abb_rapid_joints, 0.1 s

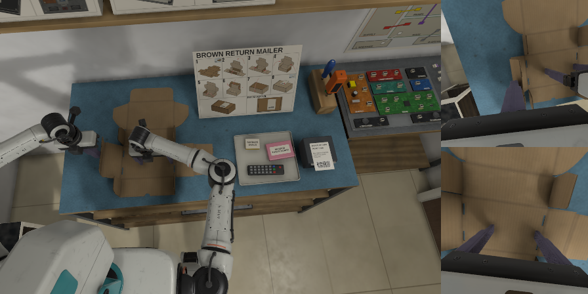R joints 79 11 -88 77 -101 87 -115, 493 -18 15, 1 0 -100, 2 -100 0, 113. L joints 108 39 -111 94 -74 77 -129, 493 186 116, 0 -7 -100, 2 -100 7, 0. Torso joints 375. Base. Camera 123 -264 1141, 35 -2 -94, -3 -100 1
T_ROB_R: MoveAbsJ [78.8,11.3,-88.0,76.9,-100.9,87.3,-115.3], vmax, fine, tool0;
T_ROB_R: g_MoveTo 112.7;
T_ROB_L: MoveAbsJ [107.9,39.1,-110.9,93.7,-73.9,76.8,-128.7], vmax, fine, tool0;
T_ROB_L: g_MoveTo 0.0;
Set_torso [374.6];
Set_base [0.0,0.0,0.0];

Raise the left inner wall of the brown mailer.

T_ROB_R: MoveAbsJ [78.2,10.5,-89.0,75.8,-101.6,87.0,-115.3], vmax, fine, tool0;
T_ROB_R: g_MoveTo 113.8;
T_ROB_L: MoveAbsJ [107.6,38.3,-107.8,92.6,-70.8,76.3,-128.8], vmax, fine, tool0;
T_ROB_L: g_MoveTo 0.3;
Set_base [0.0,-0.2,0.0];
